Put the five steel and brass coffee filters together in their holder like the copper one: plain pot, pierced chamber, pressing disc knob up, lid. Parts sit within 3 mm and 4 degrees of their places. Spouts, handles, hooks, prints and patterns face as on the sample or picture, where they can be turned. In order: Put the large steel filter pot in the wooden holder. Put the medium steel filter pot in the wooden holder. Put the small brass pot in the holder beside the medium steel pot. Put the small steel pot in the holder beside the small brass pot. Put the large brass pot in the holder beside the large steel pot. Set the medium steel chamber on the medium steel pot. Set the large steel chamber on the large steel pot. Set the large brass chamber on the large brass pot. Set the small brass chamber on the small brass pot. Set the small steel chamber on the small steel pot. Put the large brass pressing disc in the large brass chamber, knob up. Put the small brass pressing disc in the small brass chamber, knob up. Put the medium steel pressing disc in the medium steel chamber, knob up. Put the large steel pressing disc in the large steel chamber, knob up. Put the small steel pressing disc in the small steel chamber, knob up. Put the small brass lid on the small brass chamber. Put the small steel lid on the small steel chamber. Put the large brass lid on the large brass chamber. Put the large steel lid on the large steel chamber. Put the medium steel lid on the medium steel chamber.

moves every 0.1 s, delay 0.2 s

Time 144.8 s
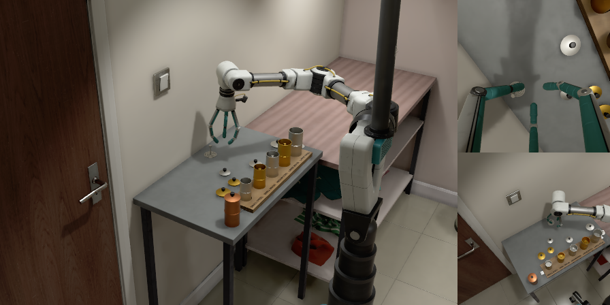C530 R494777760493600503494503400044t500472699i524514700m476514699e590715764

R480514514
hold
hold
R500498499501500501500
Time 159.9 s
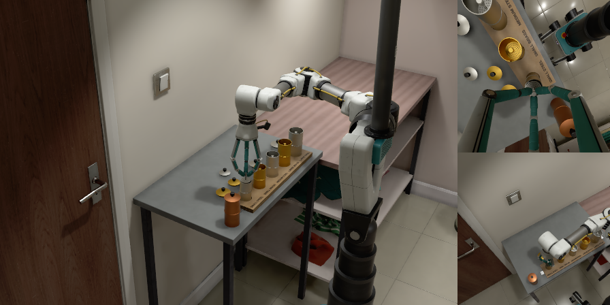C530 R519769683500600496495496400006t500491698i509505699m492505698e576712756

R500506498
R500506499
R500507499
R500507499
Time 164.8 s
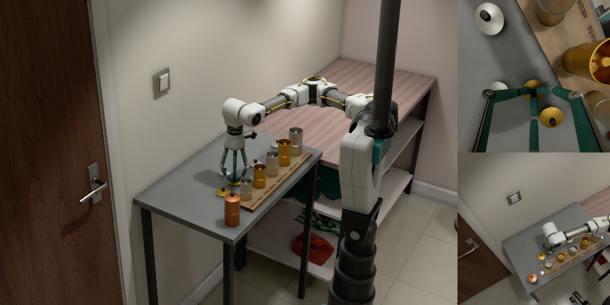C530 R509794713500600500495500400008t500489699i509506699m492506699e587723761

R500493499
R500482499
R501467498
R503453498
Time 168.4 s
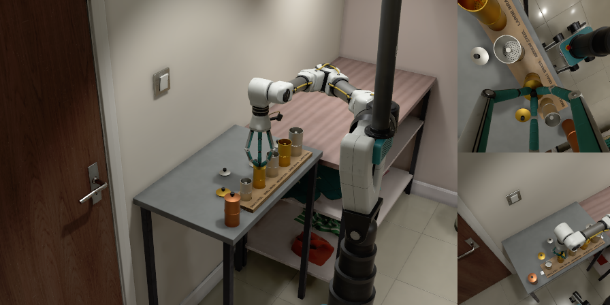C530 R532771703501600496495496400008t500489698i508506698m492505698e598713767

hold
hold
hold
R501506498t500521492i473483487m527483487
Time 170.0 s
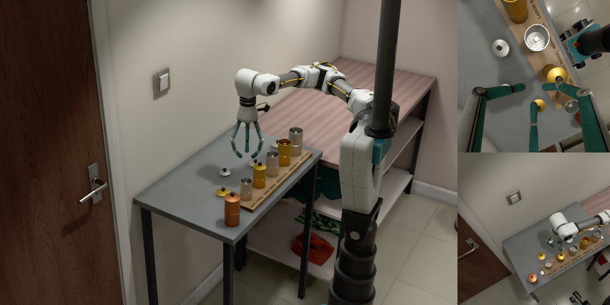C530 R516769716501600498496498400041t500473699i524514699m477513699e593711765

R458542533502500501500e484518491
R469541525e489516493
R480537516
R491525507
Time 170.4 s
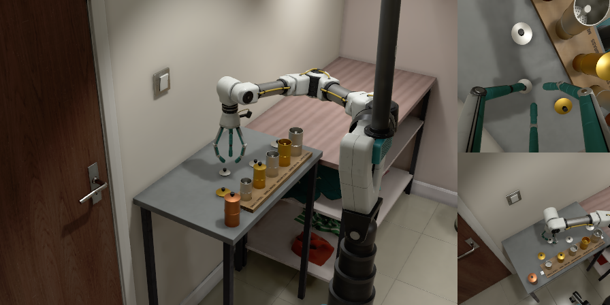C530 R502782728501600499496499400043t500472699i524514699m476514699e587717762

hold
hold
R501500498501500501500
hold
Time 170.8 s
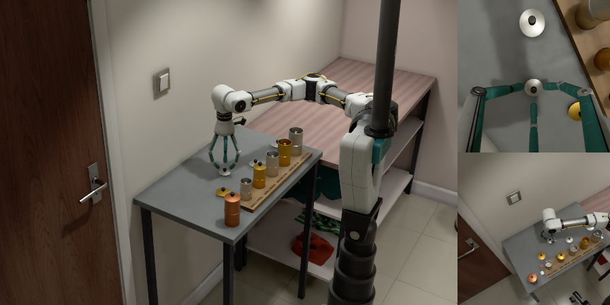C530 R500789730500600500496500400043t500472699i524514699m476514699e586720761

hold
hold
R500508499t500505500i495497500m504497500
R500517499t500511500i491495500m509495500
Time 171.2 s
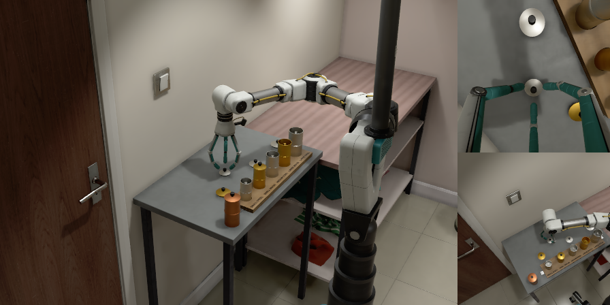C530 R500789730500600500496500400043t500472699i524514699m476514699e586720761

R500517499t500511500i490494500m510494500
Rt500512500i490494500m510494500
Rt500501500i499499500m501499500
R501499498t500507498i491495497m509495497
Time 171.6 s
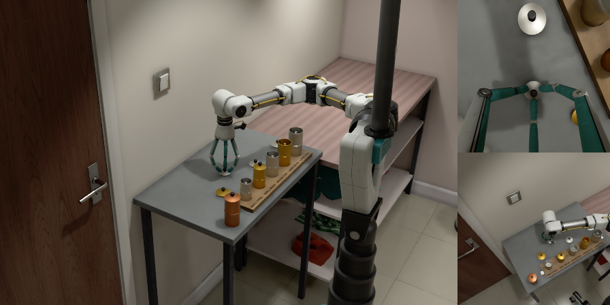C530 R500794730500600500496500400019t500485699i514508699m486508699e586722761

Rt500502500i498499500m502499500
Rt500503501i497498501m503499501
Rt500504499i494497498m506497498
Rt500514494i481489491m519489491
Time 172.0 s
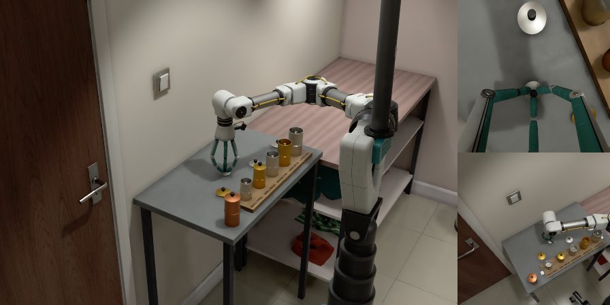C530 R500794730500600500496500400012t500488700i511506699m489506699e586722761

Rt500523489i471483484m529483484
Ri471484484m529483484
R502495494
R505488486499500499500
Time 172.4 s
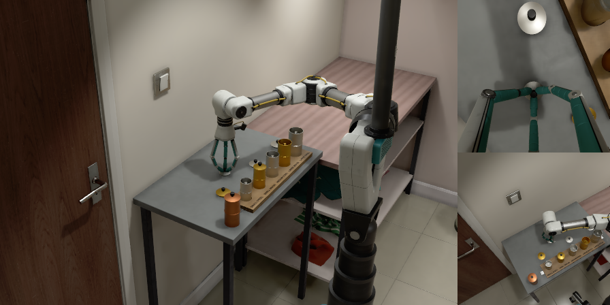C530 R500794730500600500496500400008t500490698i509505698m491506698e586722761

R509478475
R514469465498500498500i471484485
R518462457497500497500
R520459452496500497500
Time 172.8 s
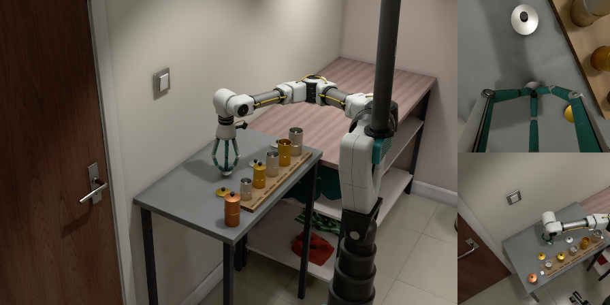C530 R502789724501600499496499400008t500490697i509505698m491506698e586721761

R520457449496500496500e489481496
R521457448497500496500e488479495
R521458447497500496500e486479493
R521460447497500496500e487481493
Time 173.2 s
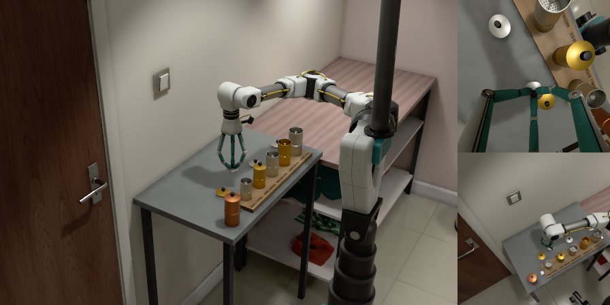C530 R509775708504600495495495400008t500490697i509505698m491506698e582715760

R521466447496500496500
R522477448496500496500
R518493456497500497500
R512512471498500498500t500520492i470485485m529482484
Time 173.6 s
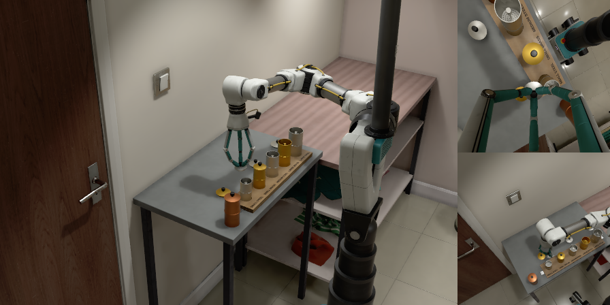C530 R516764690508599492495492400008t500490697i509505698m491506698e577709757

R506519485
R502516495
R501507498499500500500
hold
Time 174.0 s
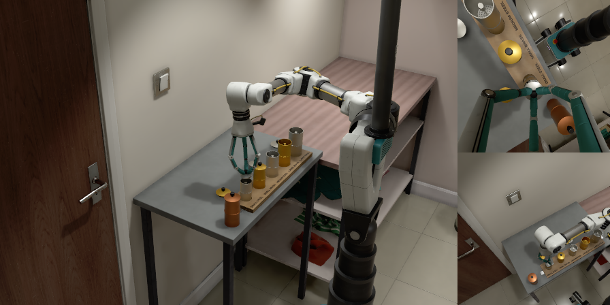C530 R519768683510599490495491401008t500490698i508505698m490506698e575712755

hold
hold
hold
R500501498
R500503498501500500500
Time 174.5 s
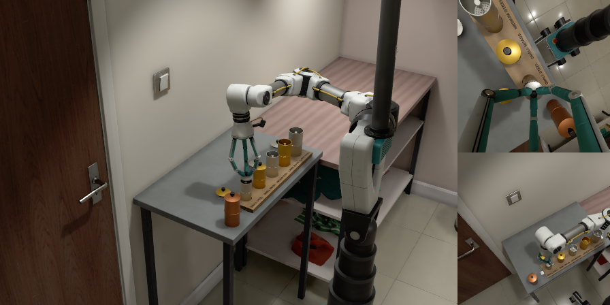C530 R519769683510599489495490401008t500490698i508505698m490506698e575712755

R500506498
R500506499
R499505500501500500500
R498503501
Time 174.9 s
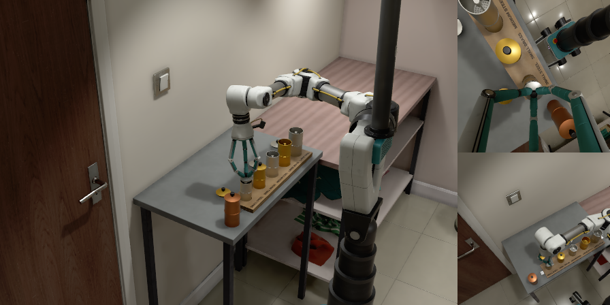C530 R519770683510599490495490401008t500490698i508505698m490506698e575713755

R498502500501500501500
R500501499502500502500
R502501497504500505500
R504502497505500507500
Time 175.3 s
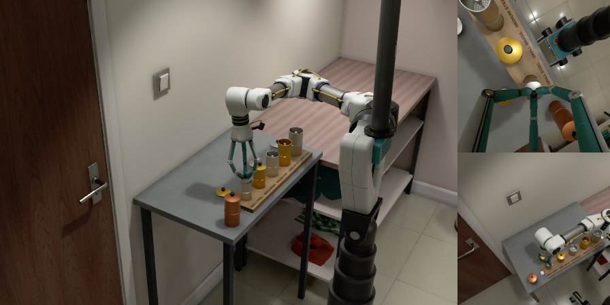C530 R519771684509599491495491401008t500490698i509505698m490506698e575714755

R504503497504500506500
R503505497503500504500
R502506497
R501508498501500502500t500519492i470485484m530482483
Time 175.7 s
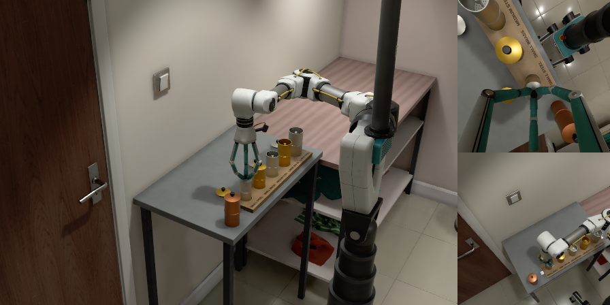C530 R519772683502600495495496400008t500490698i509505698m490506698e576713756

R502509498501500502500
R502511498m529483484
R501512498501500501500
Rt500521491i473484486m529484486
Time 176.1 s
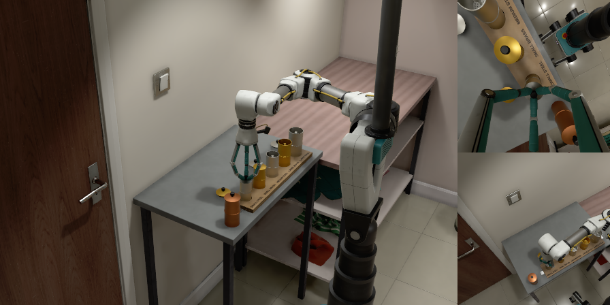C530 R519773683500600497496497400008t500490697i508505697m490505697e576714756

hold
hold
R501511499
R501512499
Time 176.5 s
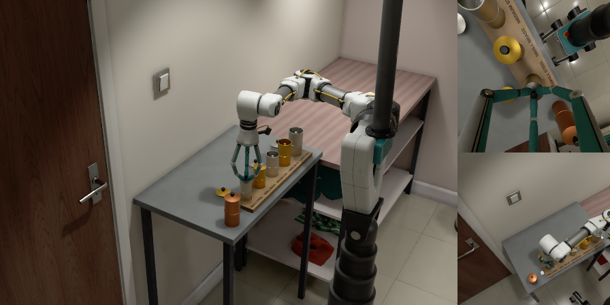C530 R519773683498600497495497400008t500490697i508505697m490506697e576714756

R501515499
R501516499
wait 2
R501514499t500520493i474485488m527484488
R501508498t500509497i487492495m513492495
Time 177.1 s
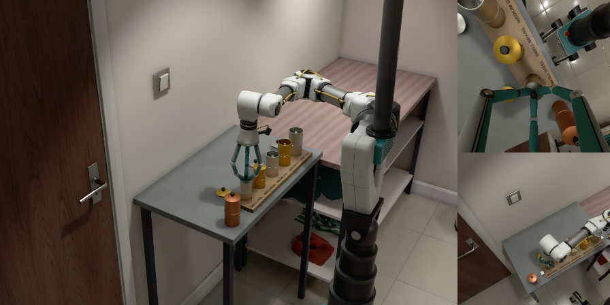C530 R519773683498600497495497400008t500490696i509505696m491506697e576715756

R501500498t500499500i500500501m500500501
R501497498i501500500m499500500
R501494499t500499500i501501500m499501500
R501485498t500499500i501501500m499501500e501488501
R499475500500499500500t500497500i502501500m498501500
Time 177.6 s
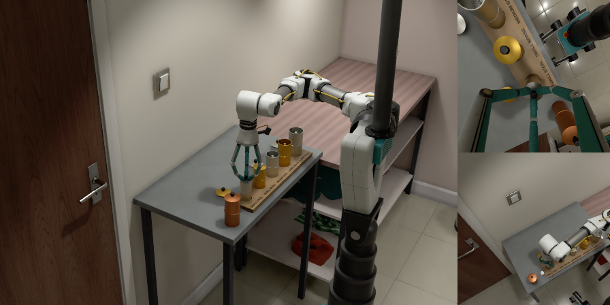C530 R519773683499600497495497400012t500488697i510506697m488507698e576714756

R490469505501494500500t500488501i510506501m490505501
R480472511501489500500t500487502i512507502m489506501
R470486517501483500500t500489502m491505501
R463504521501480500500i505503501m496503501
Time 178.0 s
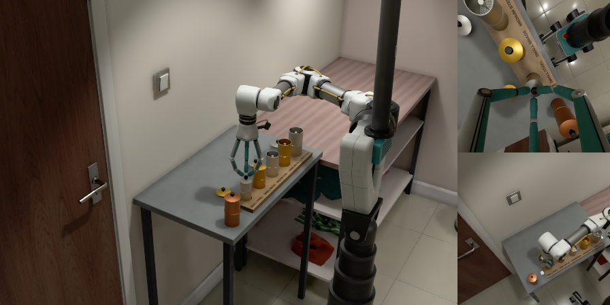C530 R518766684499600498499498400027t500480697i516510698m482510698e575708755

R461522522502479500500
R462535522502479500500t500499501m499501501
R470546517502483501500
R479551512501488501500
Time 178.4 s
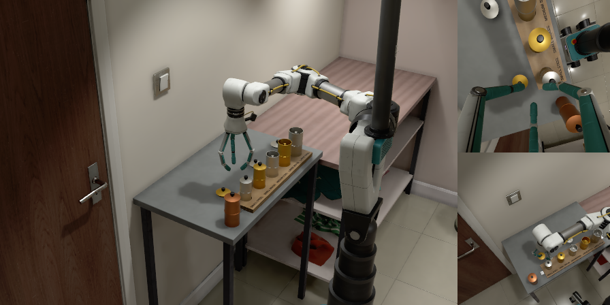C530 R506767691500600499521498402042t500473699i524514699m476514699e572711753

R489550506
R496541502501497501500
R499526500i501500501
hold
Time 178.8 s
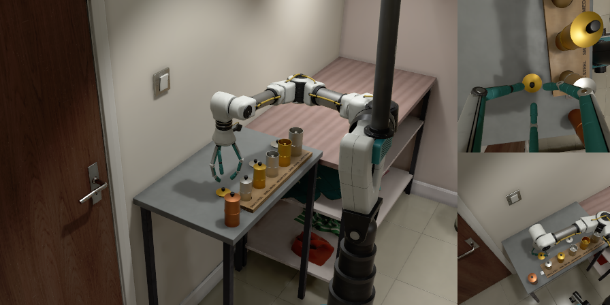C530 R499784696501600499533499406043t500472700i524514699m476514700e571720751

hold
hold
R501500498
Re500497501
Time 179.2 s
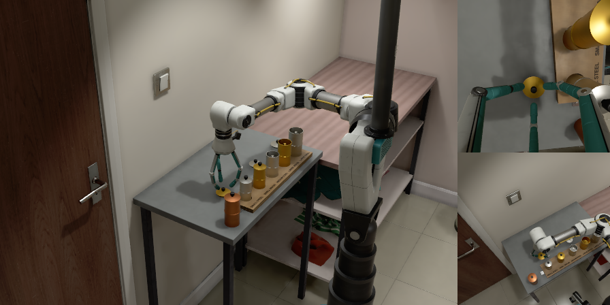C530 R499789696500600500534500406044t500472700i525514700m476514700e572722751

hold
R500499499
hold
R500504499t500506500i494497500m505497500
R500513499t500512500i489494500m510494500
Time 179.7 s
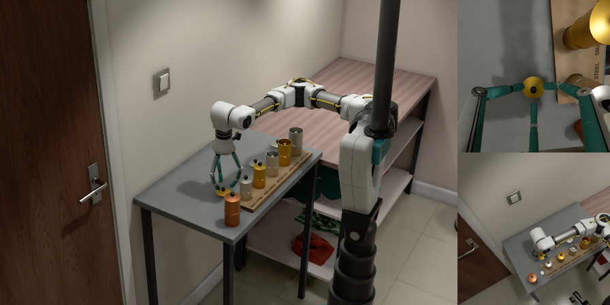C530 R499789696500600500534500406044t500472700i525514700m476514700e571721752

R500518499t500513500i489494500m511494500
Rt500513500i489494500m511494500
Rt500504498i494497498m505497498
Rt500512496i484491494m515491494
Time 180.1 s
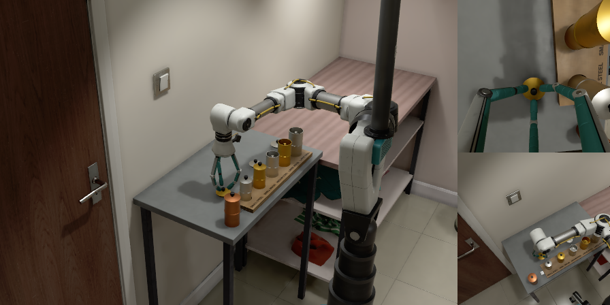C530 R499793696500600500534500406019t500485700i514508700m486509700e572723751

Rt500505499i494496498m506496498
Rt500514496i484491494m516491494
Rt500522491i473485487m527484487
Rt500526488i468482483m532481483
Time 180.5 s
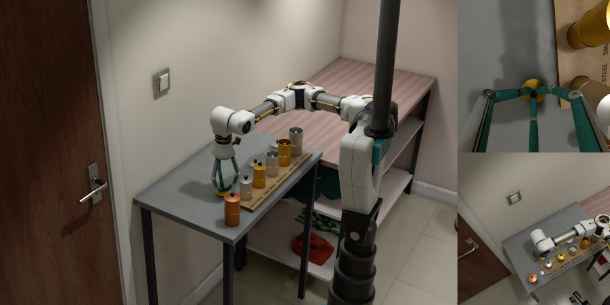C530 R499794696500600500534500406010t500489699i510506699m489506699e572724751

Rt500524489
Rt500523490i469481483
R500497498m532480483
R501488499
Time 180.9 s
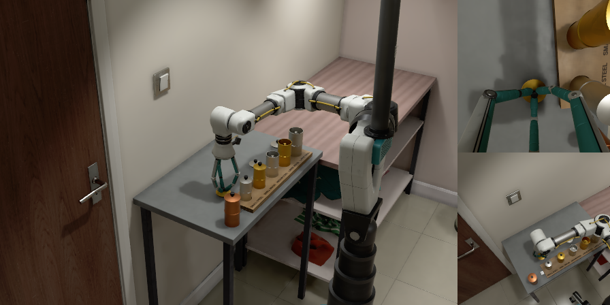C530 R499794696500600500534500406008t500492698i509506699m490507699e572724751

R501475499
R505459503
R511449507
R521447516499500499500
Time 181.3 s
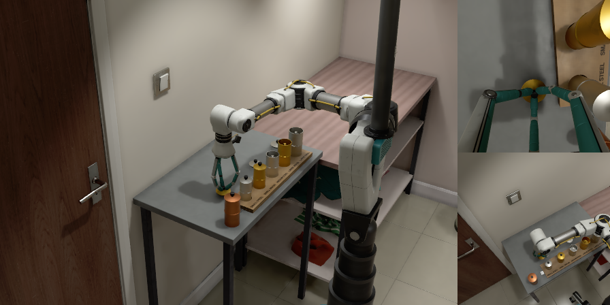C530 R499789696500600500534500406008t500492698i509506699m490507699e572721752

R531451523498500498500
R540459531498500497500
R545466536498500497500e547483528
R548472538498500497500e551486527
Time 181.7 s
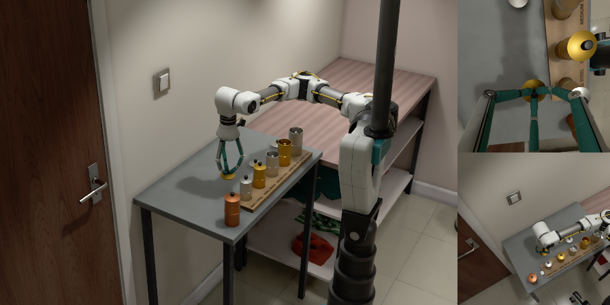C530 R506773701500600499534499406008t500492698i509506699m490507699e580713758

R550476539498500497500e556488526
R551479540498500497500
R551480540498500497500
R551482540498500497500t500522491i468482483
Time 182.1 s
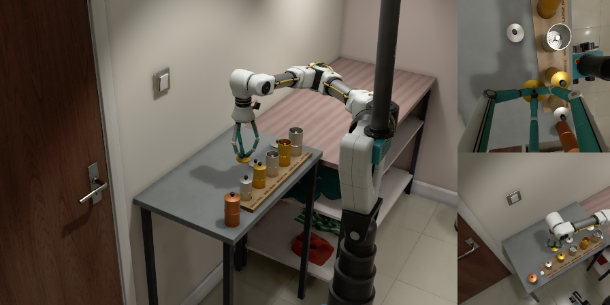C530 R522764714503600496534496406008t500492698i509506699m490507699e597709767

R551483540497500497500
R552486540497500497500
R552488541498500497500
R551494540498500497500
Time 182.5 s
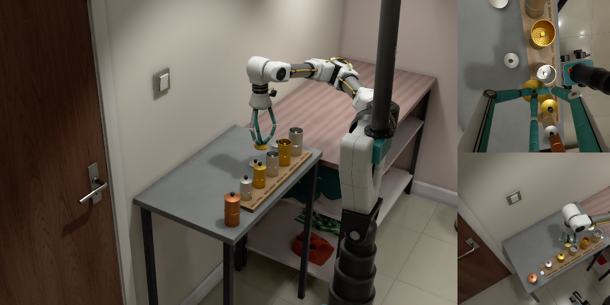C530 R538758728505600493534492406008t500492698i509506699m490507699e617708772

R547501538498500497500e559501501
R536512528e546504499
R522520516e529506498
R510518506e516506499
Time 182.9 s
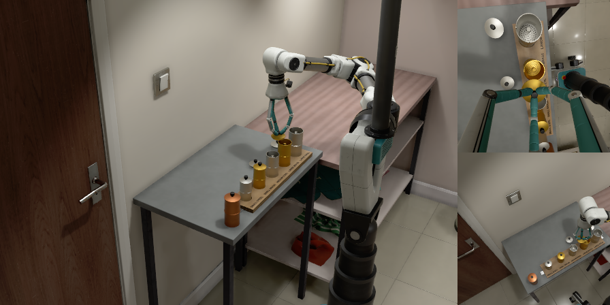C530 R555757742508599490533488406008t500492698i509506699m490507699e636708773

Re506504499
hold
hold
hold
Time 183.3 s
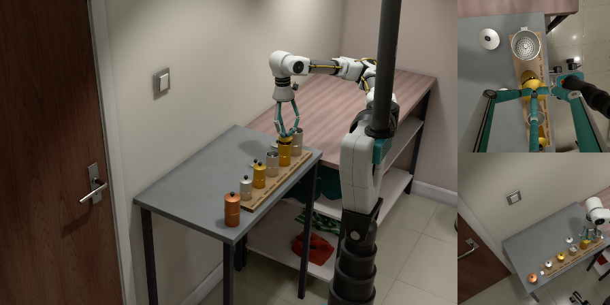C530 R559763745509599490533487407008t500492698i509506699m490507699e639709773

hold
R500500498500500499500
R500502498
R500505498
R500506499500500499500
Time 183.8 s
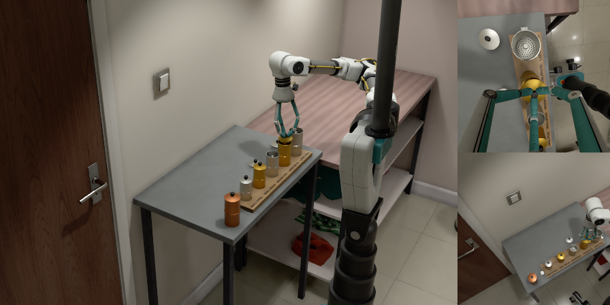C530 R559763745510599490533487407008t500492698i509506699m490507699e639709773

R500506499i467482482m533480482
R498503500
R497502501
R498501500501500501500
